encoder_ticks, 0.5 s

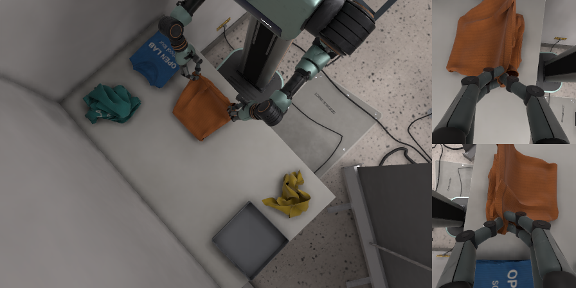R joints -31 -3 117 31 -80 -8, 271 -103 97, 12 54 -84, 99 0 14, 0, tips 0 -8 143, 12 7 144, -12 9 145. L joints -30 -2 117 31 -81 -7, 277 109 100, 12 -53 -84, -99 0 -14, 0, tips 0 1 144, 12 -8 148, -12 -13 145. Torso joints 888. Base. Camera 534 230 1322, -8 -7 -99, -65 76 0
1695,2018,3376,2398,1135,1957,0,0,-8,143,12,7,144,-12,9,145,1706,2031,3377,2402,1128,1973,0,0,1,144,12,-8,148,-12,-13,145,888,0,0,2048

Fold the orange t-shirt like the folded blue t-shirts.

1704,2012,3404,2390,1106,1983,0,0,13,130,12,-8,137,-12,-10,136,1725,2031,3400,2398,1089,1987,0,0,-11,138,12,8,141,-12,-7,142,888,0,0,2048
